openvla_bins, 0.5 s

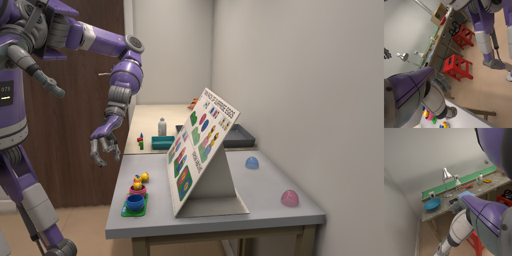R -262 -50 457, 64 75 -16, -49 23 -84, 96, tips 15 -12 123, 21 106 124, 4 106 125, -13 107 122. L -261 102 916, 27 96 2, 54 -17 82, 43, tips 15 -18 124, 24 -76 125, 6 -76 125, -10 -40 66. Base. Camera 408, 1 -96 -27

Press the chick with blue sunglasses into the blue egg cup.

128 128 128 128 128 128 255 128 128 128 128 128 128 128 128 128 128 128 128 166 141 102 107 77 84 117 128 128 128 128 127 128 128 128 128 128 128 128 128 128 128
